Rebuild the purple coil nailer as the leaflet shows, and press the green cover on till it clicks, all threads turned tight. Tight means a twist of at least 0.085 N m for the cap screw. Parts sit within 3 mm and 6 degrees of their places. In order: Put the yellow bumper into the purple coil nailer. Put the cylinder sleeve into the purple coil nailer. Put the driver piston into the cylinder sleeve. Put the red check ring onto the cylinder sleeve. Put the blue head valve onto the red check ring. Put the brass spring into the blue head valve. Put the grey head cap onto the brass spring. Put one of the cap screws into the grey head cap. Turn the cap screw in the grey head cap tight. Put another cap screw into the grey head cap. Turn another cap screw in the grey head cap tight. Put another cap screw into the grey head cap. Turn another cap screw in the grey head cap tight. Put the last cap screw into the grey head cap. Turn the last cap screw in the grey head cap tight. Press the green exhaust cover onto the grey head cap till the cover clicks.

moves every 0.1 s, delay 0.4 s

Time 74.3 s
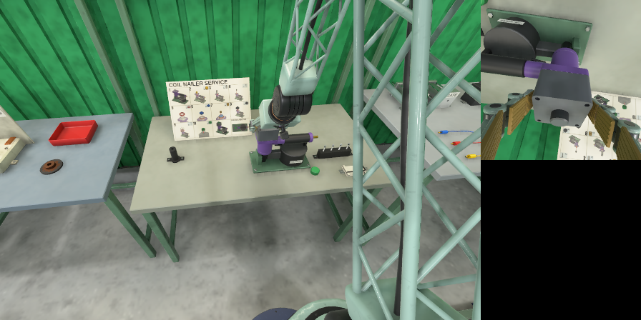C548 R528644433492577563401500488102e539466345

R500468499
R501466500499500500500
R505467501
R511470502498500499500
R525481505496501497500
R539491507493502496460
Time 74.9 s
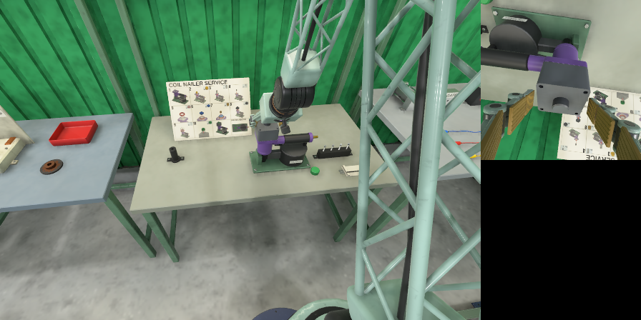C548 R528634433492577563401500488102e540458333

R548498507491502496460
R550501507491502495460
R544502506493501495460
R538502506494501497460
R538502505494501498467
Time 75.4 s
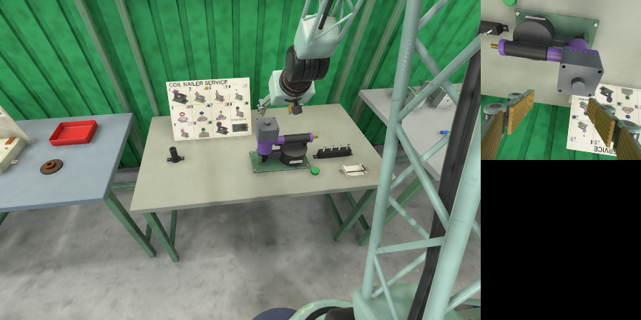C548 R541623435497583556401503490095e548453325

R544506506492501498500
R548511506490501498500
R549519507489501498500
R547524506488500498500
R542531505487500498500
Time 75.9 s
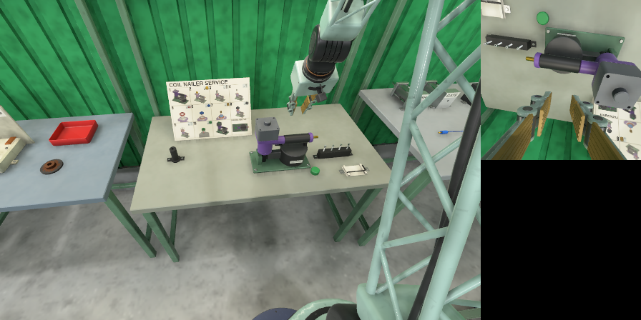C548 R559624437502589545401507490031e554455328

R537537505487500499500
R533542505487500500500
R529544504488500500500
R526544503490500500500
R523543503491500500500
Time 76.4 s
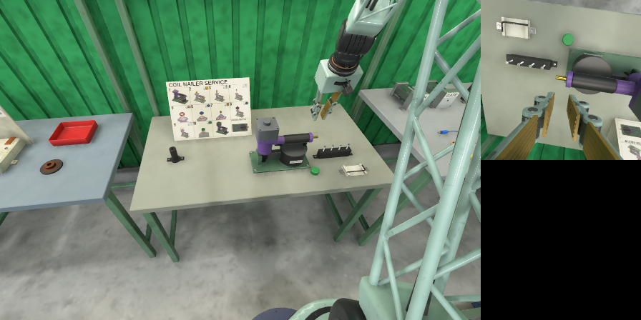C548 R584635441502597525401505489026e568465342

R516536502494500500500
R508527501497500500500
R503514500
hold
hold
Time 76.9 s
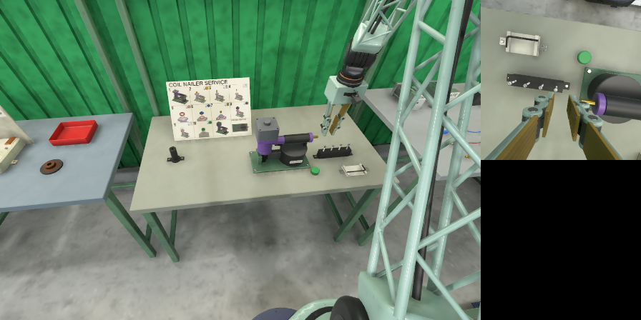C548 R601660443499600501401499487026e582490366

hold
R500511500500501499500
R500520500
R499523501500501499500
R500517500501501499500
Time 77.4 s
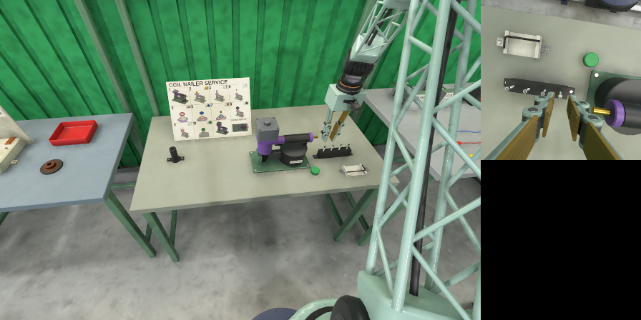C547 R602665443499600500401499487026e583492368

R500514500
R500512500
R500506500
hold
hold
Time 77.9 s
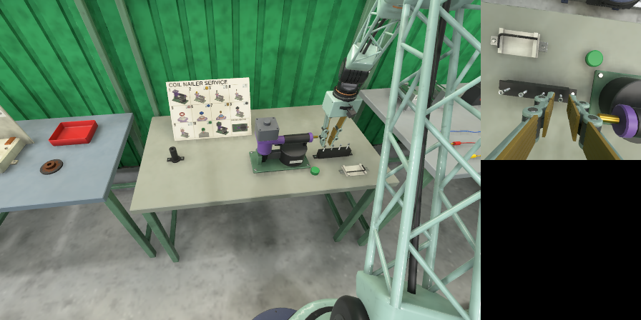C548 R602675443501600500401501489026e583498373

R500500500500500500474
hold
hold
hold
hold
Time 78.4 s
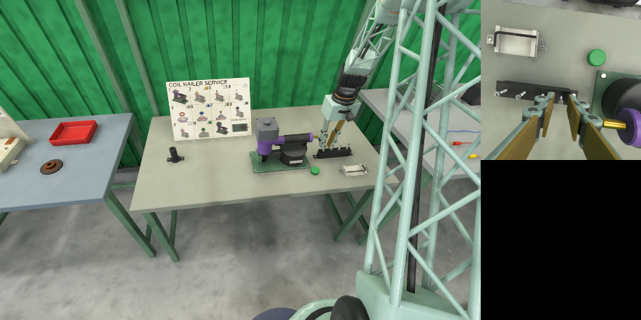C548 R602677443501600500401501489026e583499373

hold
hold
hold
hold
hold
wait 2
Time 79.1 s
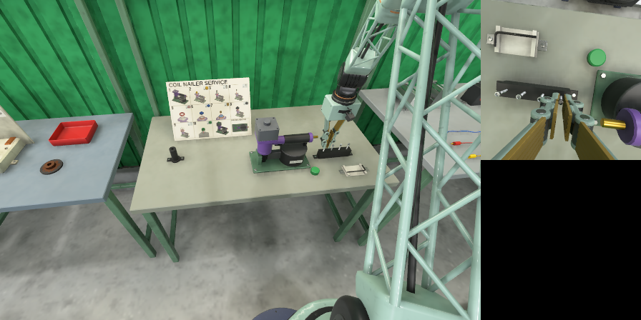C548 R602677443501600500401501489008e583499373

R500489500
R500477500
R499467499
R499465500
R498464500499499500500
R498464500499497500500
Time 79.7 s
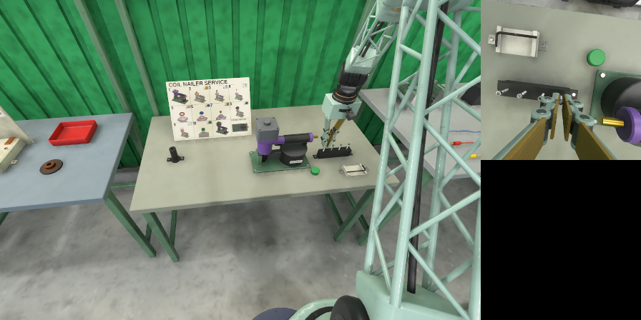C548 R602672443501600500401501489007e583496371

R496464501499495500500
R493464501499493500500
R488465501499488500500
R484468500499483500500
R478474500499476501500
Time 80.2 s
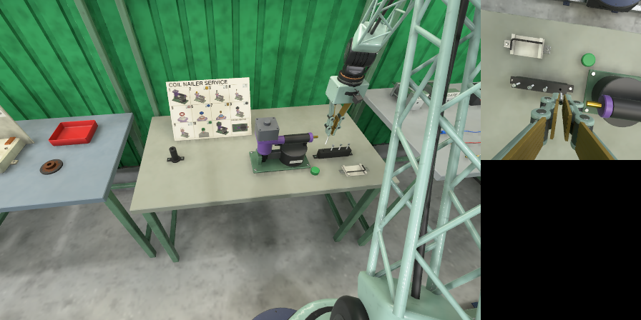C548 R601655443501600500401501486007e580486364

R473480501499470501500
R469485501499466500500
R469487500499466500500
R469487500500466501500
R469488500499466502500
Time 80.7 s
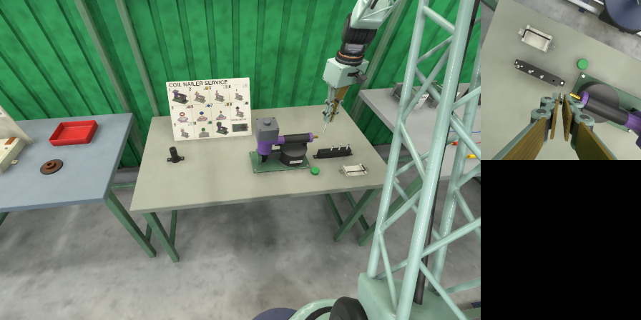C548 R591637443501600500414501449007e572476355

R469488500499466501500
R469488502499466501500
R469486501500466501500
R469487501500465501500
R469488500499465501500
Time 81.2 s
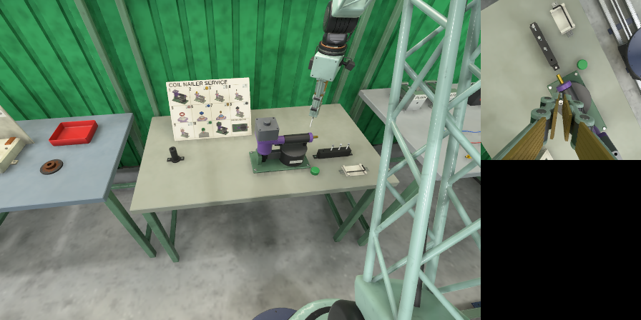C547 R575630443501600500458501409007e564472352

R469488501499466501500
R469487500499466501500
R468487500500465501500
R469488501500466501500
R469488501499466501500
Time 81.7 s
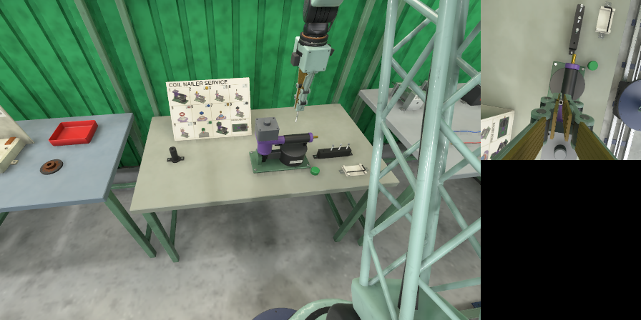C548 R558623444501600500522500403007e555469349

R472491500499469501500
R476495500500473501500
R484502500500482501500
R491507500500490501500
R497507501
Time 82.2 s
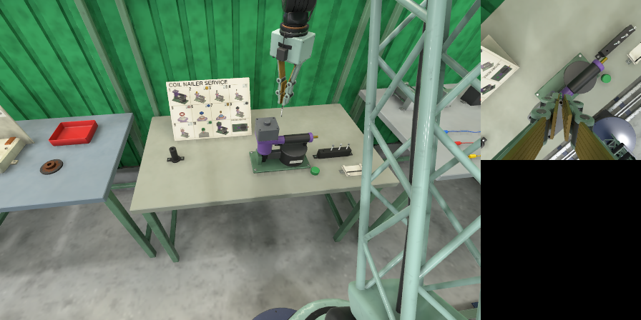C548 R541616444501600500577499436007e546467346

R500502500500499501500
hold
R500500500
hold
R501502500
